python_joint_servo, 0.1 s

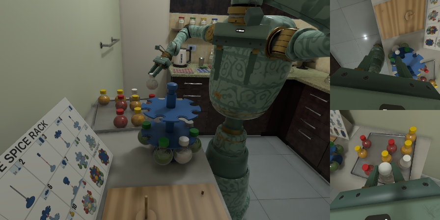R joints 22 93 -43 139 41 -42 -110, 408 -312 215, 71 24 -66, 32 -95 0, 35. L joints 113 68 -86 98 156 -142 -45, 422 403 391, 1 0 -100, 75 -67 1, 60. Torso joints 417. Base. Camera 739 778 510, -33 -84 -42, -94 34 4
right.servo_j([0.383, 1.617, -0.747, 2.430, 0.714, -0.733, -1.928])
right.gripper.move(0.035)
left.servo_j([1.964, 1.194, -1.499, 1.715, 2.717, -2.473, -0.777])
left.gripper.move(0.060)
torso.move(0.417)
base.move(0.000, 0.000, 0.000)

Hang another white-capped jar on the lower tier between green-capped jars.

right.servo_j([0.464, 1.405, -0.669, 2.427, 0.981, -0.951, -2.141])
right.gripper.move(0.025)
left.servo_j([1.964, 1.194, -1.499, 1.714, 2.717, -2.473, -0.778])
